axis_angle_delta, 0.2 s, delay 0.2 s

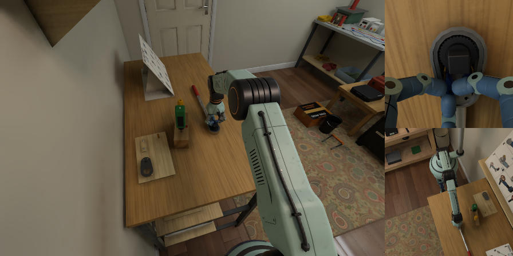R 641 -100 29, 1 -5 -100, 56 83 -3, 8, tips 0 -11 132, 11 6 132, -10 5 132. Base. Head -16 48. Camera 46 189 702, 64 -18 -74, -27 -96 0

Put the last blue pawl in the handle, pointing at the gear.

position: 0.0 0.0 -0.3; rotation: 0.12 -0.91 0.40 0.1; gripper: 0.0; thumb: 0.0 0.2 -0.1; index: -0.3 -0.3 -0.3; middle: 0.1 0.0 -0.1
base: 0.0 0.0 0.0
